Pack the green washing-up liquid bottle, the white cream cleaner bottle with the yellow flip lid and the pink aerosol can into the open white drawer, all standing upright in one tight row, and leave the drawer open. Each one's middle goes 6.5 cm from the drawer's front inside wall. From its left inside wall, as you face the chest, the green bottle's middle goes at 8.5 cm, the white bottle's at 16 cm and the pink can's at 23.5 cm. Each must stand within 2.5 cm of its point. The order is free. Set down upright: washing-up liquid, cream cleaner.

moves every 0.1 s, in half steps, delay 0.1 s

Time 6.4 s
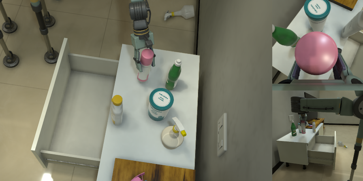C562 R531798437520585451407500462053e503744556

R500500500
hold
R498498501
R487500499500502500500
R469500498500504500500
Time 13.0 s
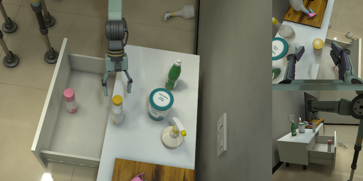C562 R501785397507580441401500488081e486744522

R502500499
hold
R502502499
R500510496
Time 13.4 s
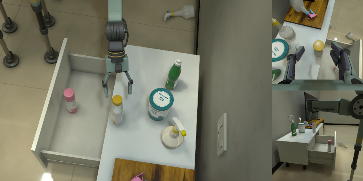C562 R502785396507580441401500488081e486744522

R499522492
R498542484
R500560478498502501487
R501572476
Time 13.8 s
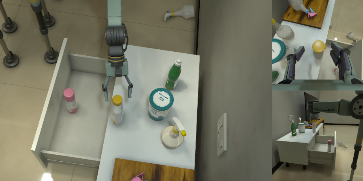C562 R502794393507580440401500488081e483748519

R502572478499502498500
R499560483
R501544491500500500460
R500532496500500500460
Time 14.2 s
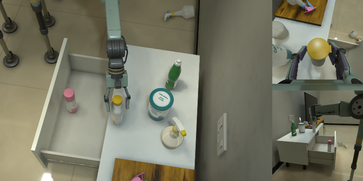C562 R502806389507580440401500489065e479755514

R498526496500500500460
R501512497500500500460
R502504499500500500460
R503502501500500500490
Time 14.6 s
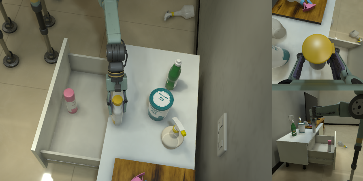C562 R502810388506580440401500490046e478756513

R501500502500500500490
R500494500499500498490
R500482500
R502460499500500500500
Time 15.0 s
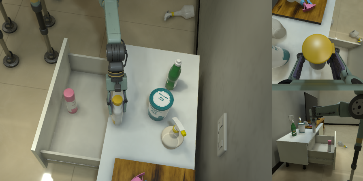C562 R502809389507580440401501489045e478756514

R500442500
R498442501
R500460500
R500476500
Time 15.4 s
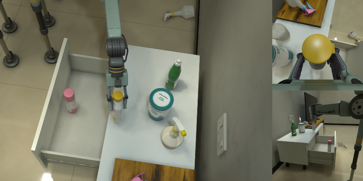C562 R502799389506580440401500490045e479751514

hold
hold
hold
R490498508
R479504522500502500500
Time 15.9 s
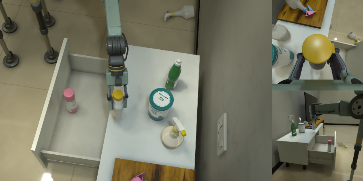C562 R502799389506580440401500490045e480751515

R459512543500504500500
R443520561500506500500
R430528572501508502500
R430536577501510502500
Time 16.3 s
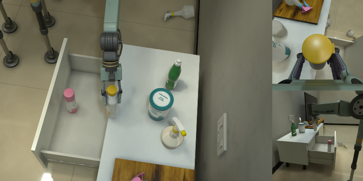C562 R492802398505579439400501492045e491752528

R434544577501510502500
R438550575501510502500
R442556574503512501500
R446564572502512499500
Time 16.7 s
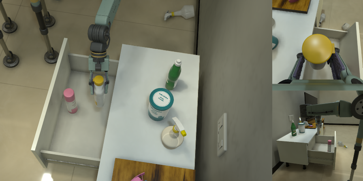C562 R478813415500579439400500499045e498756541

R449568571500512500500
R451570570501512502500
R453572569501510502500
R451576566503510501500
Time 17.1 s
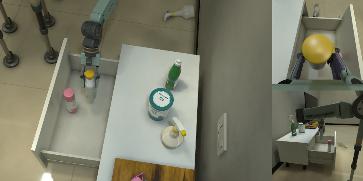C562 R467828430495579439400500508045e501765552

R451580559502508499500
R451582553500506500500
R450582542501504502500
R447588535
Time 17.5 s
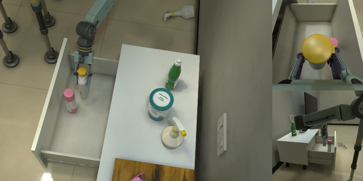C562 R458844441493579440401501512045e500774557

R447594529e472570505
R454592519e468566500
R464580513e471554497
R475568508e475544497
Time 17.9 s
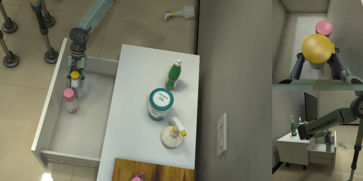C562 R447866446492580440401500513045e492792559

R488548503e481530497
R496532502e488516498
R499522503e493510499
R501516502e496508500
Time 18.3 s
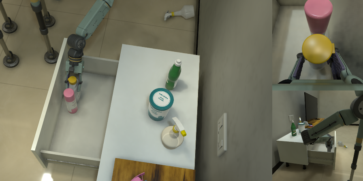C562 R444877447492580440401500513045e489797559

Re497504499
hold
hold
hold
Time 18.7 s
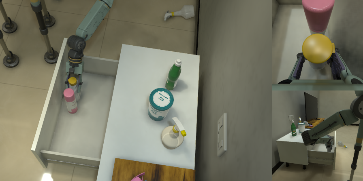C562 R444878447492580440401500514045e489798559

R500502500500500500519
R500500500
R500496500
R500492500
R500482500
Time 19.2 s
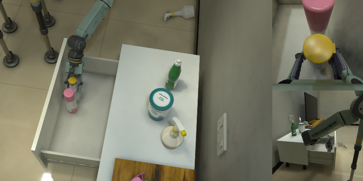C562 R444877447492580440401500514060e489798559

R499472498
R500454496
R501438493e520464490
R501420487e523450482
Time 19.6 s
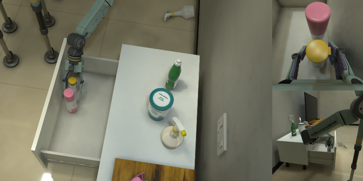C562 R444870447492580440401500513065e492793559

R503404477
R513394473
R527396476502498499539
R545402479502490499500e523438493
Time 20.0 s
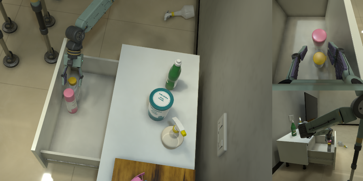C562 R446850442492580440401500513065e497781555

R560410482500484500500e520444500
R574420485501478502500e516456508
R582428490501474502500e514464512
R590434493501470502500e514462512
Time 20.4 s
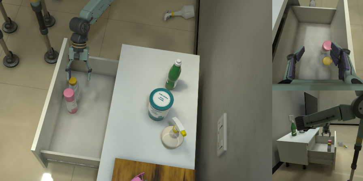C562 R460831439499580440400499500089e500770556

R591440495502468499500
R594442496502466499500
R596444497502464499500
R598446496501462502500
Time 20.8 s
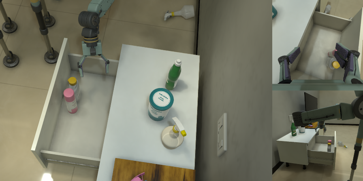C562 R479818438513581443403499476104e502763558

R596450497501462502500
R597452499502462499500
R595452500502462499500
R593454500503464501500
